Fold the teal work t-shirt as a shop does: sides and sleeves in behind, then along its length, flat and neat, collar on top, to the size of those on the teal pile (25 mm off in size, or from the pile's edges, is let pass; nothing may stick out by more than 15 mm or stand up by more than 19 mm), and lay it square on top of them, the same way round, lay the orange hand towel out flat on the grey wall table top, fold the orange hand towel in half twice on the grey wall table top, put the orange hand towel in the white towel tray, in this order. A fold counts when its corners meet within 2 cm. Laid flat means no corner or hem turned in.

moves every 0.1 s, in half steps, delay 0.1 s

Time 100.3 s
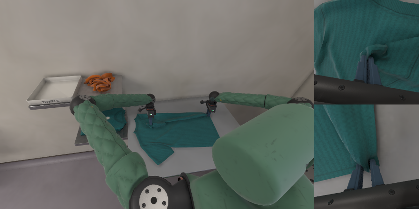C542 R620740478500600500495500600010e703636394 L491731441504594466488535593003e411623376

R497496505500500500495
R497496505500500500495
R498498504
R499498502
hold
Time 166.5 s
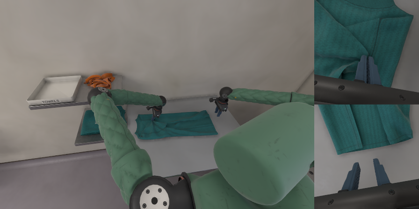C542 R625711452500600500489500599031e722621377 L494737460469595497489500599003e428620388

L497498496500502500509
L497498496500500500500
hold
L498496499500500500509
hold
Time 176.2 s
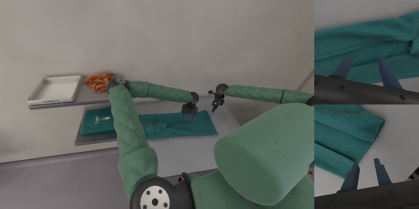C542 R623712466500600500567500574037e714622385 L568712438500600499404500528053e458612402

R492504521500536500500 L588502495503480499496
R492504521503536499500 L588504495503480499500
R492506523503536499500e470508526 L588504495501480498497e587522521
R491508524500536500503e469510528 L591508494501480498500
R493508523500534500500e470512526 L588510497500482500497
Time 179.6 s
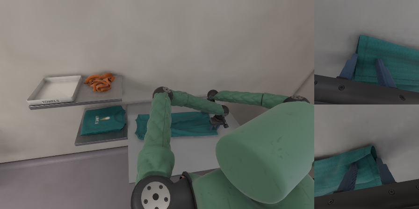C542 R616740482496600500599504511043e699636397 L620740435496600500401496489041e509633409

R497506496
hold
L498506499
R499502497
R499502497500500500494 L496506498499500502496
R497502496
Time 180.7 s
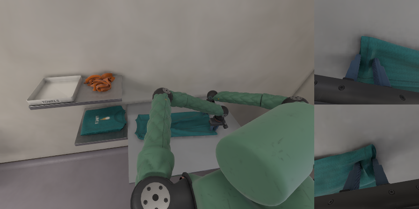C542 R616741482496600500599504511027e698636397 L620740435496600499401496489027e509633409

R494502495 L490504498
R494502495500500500494 L493504497499500502493
L493502497
R495500496500500500494 L493502497502500501494
R495500496 L493502497
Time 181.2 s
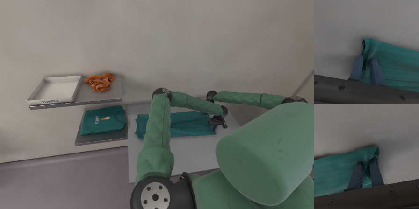C542 R614741482496600500599504511011e698637397 L619740435496600499401496489012e508633409

R495502496500500500497 L492502498500500500496
R494502495 L492502498
R493500497 L493502497
L493502497
R495500496 L493502497
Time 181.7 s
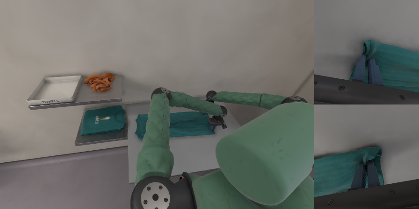C542 R613741482496600500599504511007e697637398 L618740435496600500401496489008e507633409

hold
hold
hold
R493492497 L491492496
R486482496 L486482496
R480466495500500500495 L482468496500500500495e493488501
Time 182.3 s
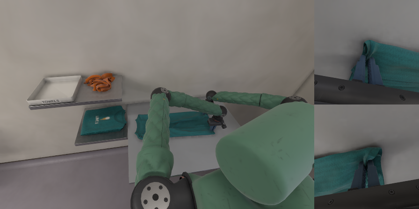C542 R613740482496600500599504511006e697636398 L617740435496600500401496489006e505632409

R477454493 L477454493
R470440493501500498500 L469442494
R464434492 L463436494501500498500
R461432495499500497500e481496511 L461434493e459470498
R460434496499500497500e468480520 L459434494499500497500e458468496
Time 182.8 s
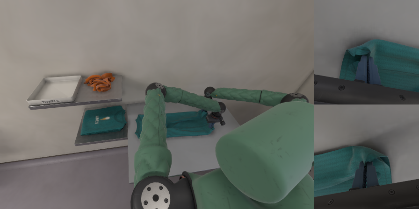C542 R605727481497600501599503511004e696631399 L609727434497600500401497489002e495622409

R458438496499500497500e464470525 L459436494499500497500e460468496
R456436495500500496500 L456436495e456474495
R456438490 L456438495501500498500e452476493
R453436491502500496500 L455438492499500497500
R452440493 L453440491499500497500
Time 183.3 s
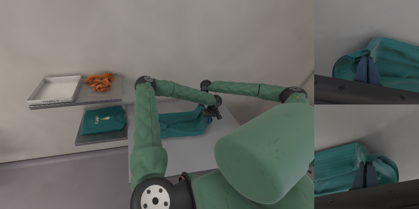C542 R594711480499600500599501511004e690621403 L598711433499600500401499489002e481611407

R452440495500500496500 L452440493500500496500
R448442493 L448442493
R446444492500500496500 L448444493499500497500e450476485
R444444491 L445446494500500496500
R444446491500500496500 L444446491
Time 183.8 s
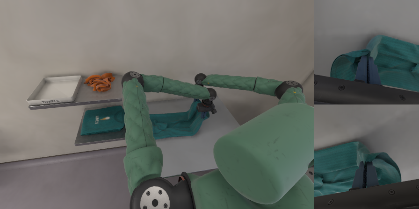C542 R581697479503600501599497511004e681615407 L586696432502600500401502489002e465602402

R443448491500500496500 L443448491502500496500
R440448491e440478525 L443448491
R440452491502500496500 L440452491499500497500
R442452492502500496500 L440454491500500496500
R438454491500500496500 L438456491e439492471
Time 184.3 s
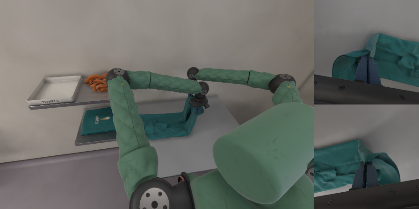C542 R566684477506600501599494511004e669607412 L571684431506600501401506490002e447597395

R438454491500500496500 L438454491500500496500e441492470
R436456490502500496500 L440456491e443496471
R438458491502500496500 L440460491499500497500e444498469
R444466491 L444464491501500498500
R453472491501500498500 L452470493501500498500
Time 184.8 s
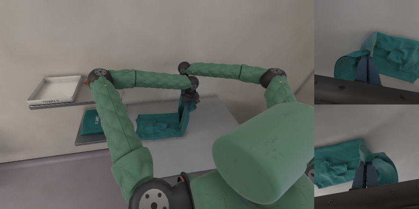C542 R550673476509600501599491511004e655602415 L555673429509600501401509490002e432592386

R468478494501500498500 L467478495
R478482496 L478484496
R490490498 L491490496
hold
R504496497
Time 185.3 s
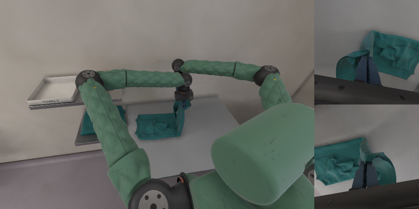C542 R543670475510599502599490511004e651600416 L547669428510600501401510490002e426592382

L503498499501500498500
R501496498 L501498498
hold
hold
hold
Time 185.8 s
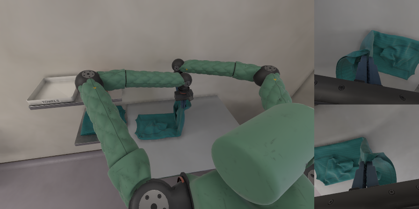C542 R543670475510599502599490511004e650600416 L548669428510599502401510490002e426592382

R504496497 L504496497
L505496498
R504498497
L504498497
hold
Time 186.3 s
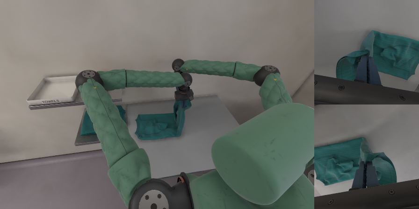C542 R544670475510599502599490511004e651600416 L548669428510599502401510490002e426592382

hold
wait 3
R495500496501500498500 L495502497
R488506497 L486506496
R478514496 L477514493
R469520494501500498500 L469518494499498497500e478518490
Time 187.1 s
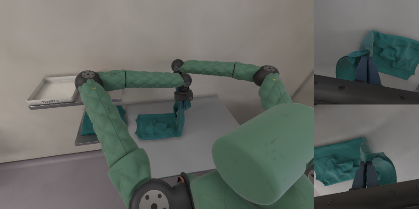C542 R542671475511599502599489511004e648601417 L546670428510599502401510490002e424594381

R461526493 L461526493e469524485
R457530493499500497500 L455530492501500498500e464534483
R454532494500500496500 L451532490502500496500e461538479
R452534493 L453532491e464534478
R454532494502500496500 L455532492499500497500e467534480
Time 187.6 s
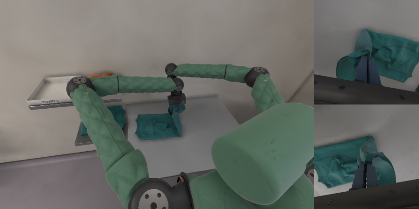C542 R531679474514599502598486511004e636605420 L535678427513599502402513489002e414599375

R459534494 L457534493499502497500e467536480
R457532493502500496500 L457534493502500496500e465530475
R457532493 L457534493502500496500
R455534492502500496500 L457534493502500496500
R457534493502500496500 L457534493500500496500
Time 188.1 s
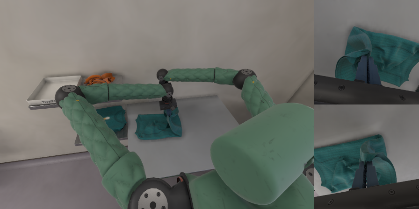C542 R519689473516599502598484511004e623610421 L523688426516599502402516489002e404606367

R460536492502500496500 L457536493
R459536494502500496500 L457536493500500496500
R459536494500500496500 L460538492
R460538492500500496500 L459538494502500496500e476528475
R461538493502500496500 L461538495502500496500
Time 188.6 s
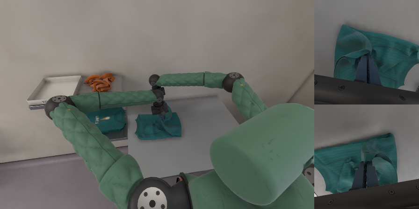C542 R507699471520598502597479511004e609616421 L511698424520598502403520489002e395613358

R461538495502500496500 L461538493502500496500
R463540494502500496500 L462540491500500496500
R463540494502500496500 L463540494500500496500
R463540494502500496500 L462542495502500496500
R465538495502500496500 L465540495502500496500e483522479
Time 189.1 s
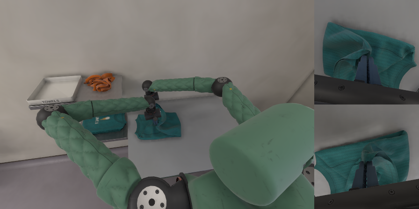C542 R496710470524597503597476510004e595624420 L500710423524597502403524490002e388620350

R469536494502498496500 L469536494e486524482
R476528495 L474528494501498498500e491520487
R485522495501500498500 L482522496501500498500
R489514495 L488514497501500498500
R495506497
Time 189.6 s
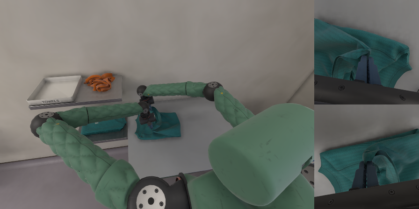C542 R489719470526596504596473511004e586629418 L493718423526596503404526490002e385623346

hold
hold
hold
hold
hold
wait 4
